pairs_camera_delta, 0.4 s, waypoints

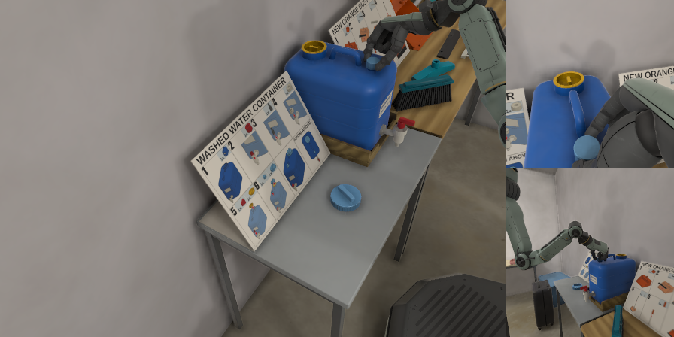R 338 -301 1143, -44 77 46, -40 -63 67, 18, tips 20 30 149, 20 82 150, 8 53 89, -13 48 80. Camera 935, -10 -69 -71

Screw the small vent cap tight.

position x=+0 y=+1 z=-1 rotation rx=+2.3 ry=+16.5 rz=+16.2 grip=-18 thumb thumb_x=+2 thumb_y=+23 thumb_z=-6 index index_x=+3 index_y=-20 index_z=-6 middle middle_x=+0 middle_y=+0 middle_z=-6 ring ring_x=+0 ring_y=+1 ring_z=-6
